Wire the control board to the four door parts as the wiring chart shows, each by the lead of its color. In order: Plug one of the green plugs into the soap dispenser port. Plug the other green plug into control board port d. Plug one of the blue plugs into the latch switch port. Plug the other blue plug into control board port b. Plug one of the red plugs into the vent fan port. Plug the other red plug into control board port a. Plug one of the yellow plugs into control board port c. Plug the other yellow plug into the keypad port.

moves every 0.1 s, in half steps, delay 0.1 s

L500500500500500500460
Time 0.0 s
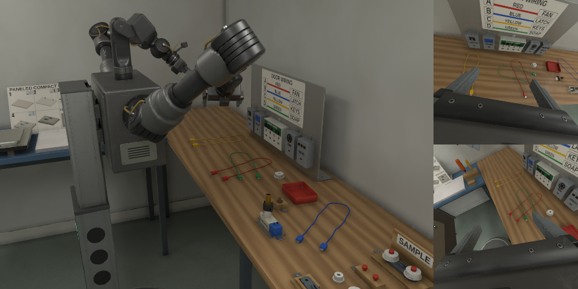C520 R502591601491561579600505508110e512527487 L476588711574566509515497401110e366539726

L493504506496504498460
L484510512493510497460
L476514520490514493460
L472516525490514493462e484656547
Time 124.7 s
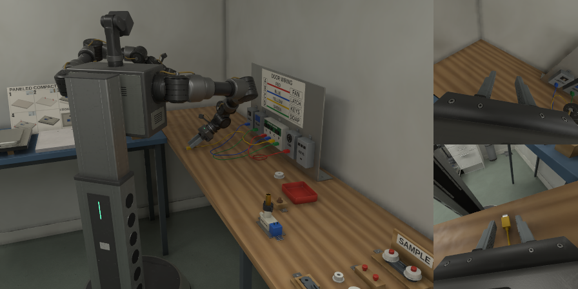C520 R460682737421557480476500597042e531599700 L446608814565547560568500426042e338560774

R496506498 L500500500
hold
R500498500500500500460
R500500500500500500460
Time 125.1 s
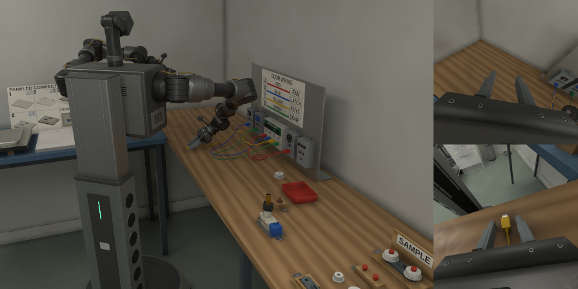C520 R459684737420557481477500597042e531601700 L446608814565547560568500426042e338560774

R500500500500500500460
R500500500500500500460
hold
hold
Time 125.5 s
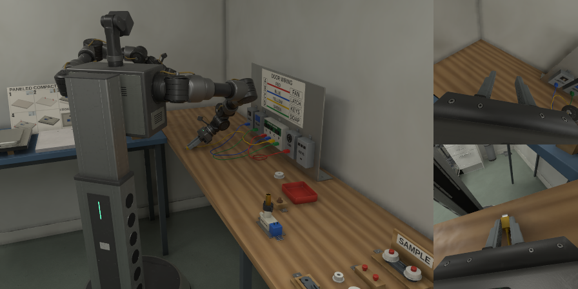C520 R459684737420557481477500597017e531601700 L446608814565547560568500426042e338560774

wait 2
R502476501
R506452501500502500500
R514438504503516503500
R523440503504528506500
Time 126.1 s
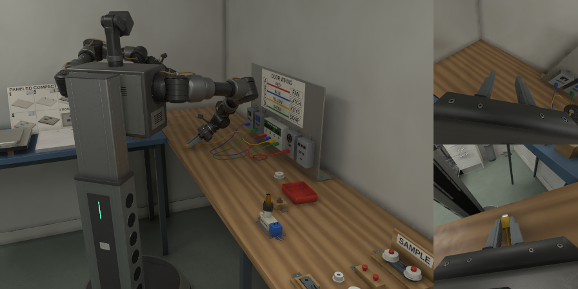C520 R460679737420558481477500597017e532598699 L446608814565547560568500426042e338560774

R533444506506536507500
R541448507506538507500
R548458506505540509500
R555464504505540509500 L497500501
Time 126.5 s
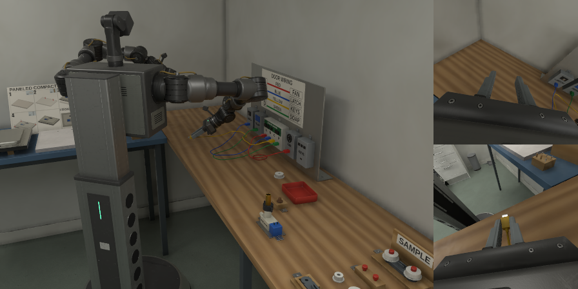C520 R466668738416555502500496600017e543596683 L446607814565547560568500426042e338560774

R558472497503540508500
R559478489503538508500
R561482481501538507500
R561484475501540507500
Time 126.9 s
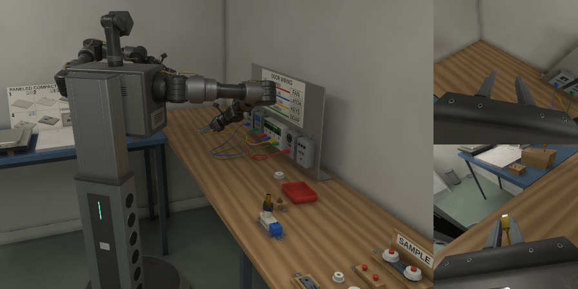C520 R477662738417550526527494596017e550596663 L446608814565547560568500426042e338560774

R559484471500540509500
R558486467500540509500 L500500500
R558488467500540509500
R557490464499540506500
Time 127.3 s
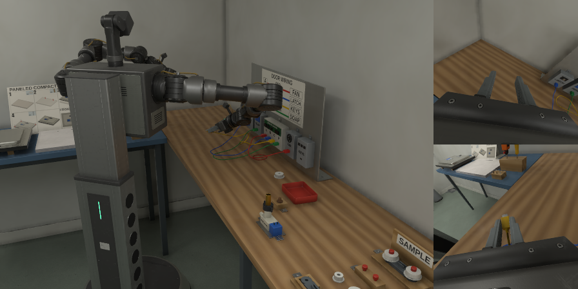C520 R489659733425546548553496585017e553595643 L446608814565547560568500426042e338560774

R557490464499538506500
R559490460499538508500
R558492458499540508500
R558492458497540507500
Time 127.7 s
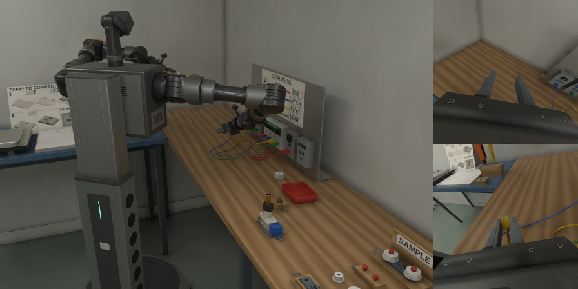C520 R501657725439543567574500568017e552592625 L446608814565547560568500426042e338560774

R559492456497540507500
R558492458498538505500
R557494455496538505500e478476436
R557494455495540507500e475480437 Le500502500
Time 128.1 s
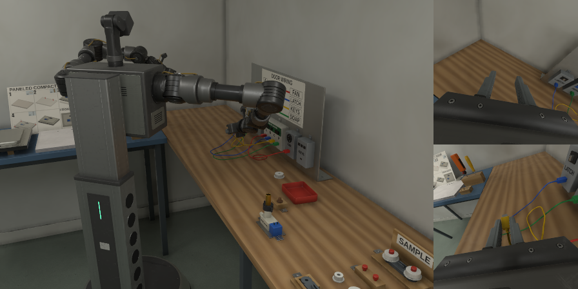C520 R513655717458542580589505544017e549587611 L446608814565547560568500426042e338560774

R560494452495540507500
R559492450496540505500
R558498447494540504500
R559496450494540504500
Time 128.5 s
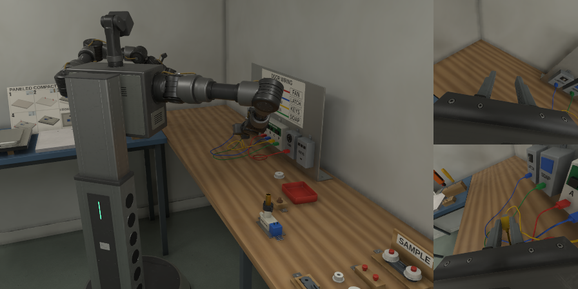C520 R525654707479544588598510518017e544582599 L446608814565547560568500426042e338560774

R559496450494538504500 L500498500
R557496449494538504500 L498498499
R558498447494538504500 L500498500
R560498443492540503500e471482461 L500500500
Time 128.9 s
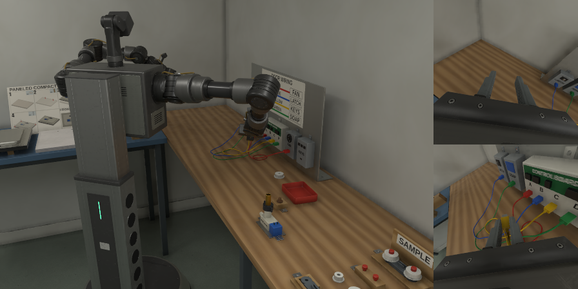C520 R537653697502547588599513490017e539577590 L446607814565547560568500426042e338560774

R558498442493540501500e472484464
R555498443493540501500e474486469
R556498442493540501500e476486474 L498500499
R557498440493540501500
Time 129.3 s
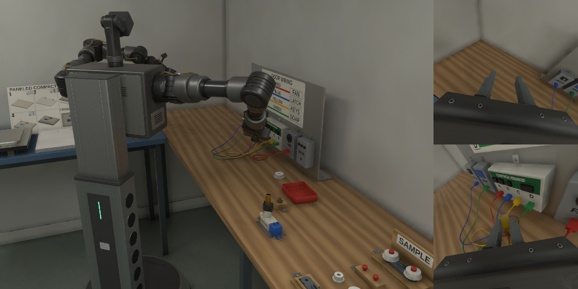C520 R549653685525552582592514463017e533574583 L446607814565547560568500426042e338560774

R556500437492538499500 L500500500
R555502435492540499500
R550504435492540499500
R548504431492540499500
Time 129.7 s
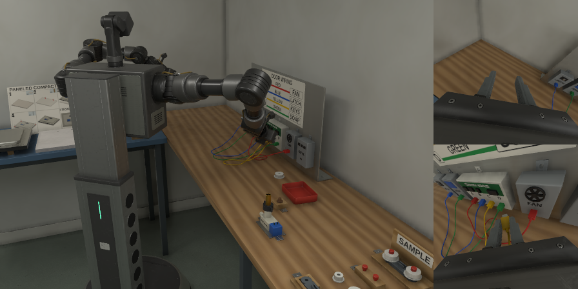C520 R561653673546556569578511439017e529570579 L446607814565547560568500426042e338560774

R545506428493540497500
R538510427493540497500
R526520426491540496500e493514486
R519528427491538496500 L497500501
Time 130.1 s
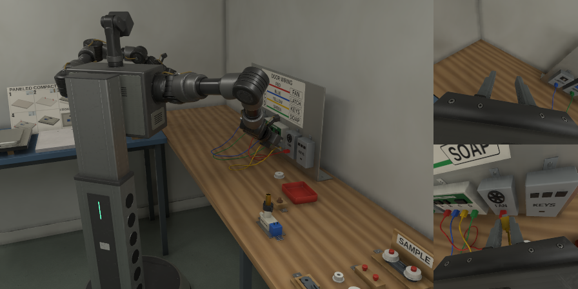C520 R570654659564558551558507419017e527569576 L446608814565547560568500426042e339560774

R521534433493536495500 L500500500
R529536445493530495500 L498500499
R538532469495520496500
R539524491 L499500502
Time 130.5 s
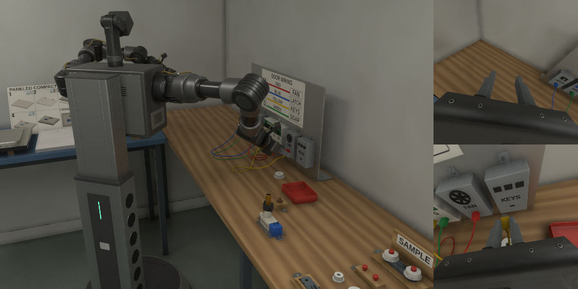C520 R575661645576558531537501407017e527575575 L446608813565547560568500426042e338560774

R525512502
R508504501
L501498498
hold
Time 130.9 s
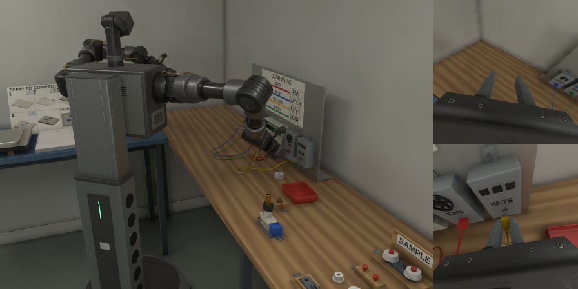C520 R580664644577557527533500406017e530576578 L446608814565547560568500426042e338560774

hold
L497500501
hold
L497500501
